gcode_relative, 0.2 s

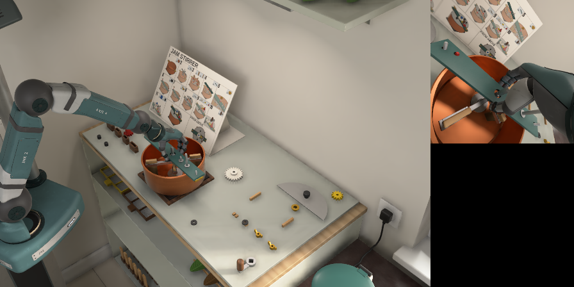R 294 504 130, 4 0 -100, 40 92 1, 42, tips 16 17 125, 24 74 125, 7 74 126. Base. Camera 1088 -568 1270, -39 67 -64, 88 47 -4

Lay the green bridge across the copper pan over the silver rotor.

G91 G1 X0.0 Y0.0 Z0.0 A0.0 B0.0 C0.0 S29.1
M100 (thumb) -2.7 -33.4 9.1
M100 (index) 1.7 18.3 4.1
M100 (middle) 1.3 16.7 4.6
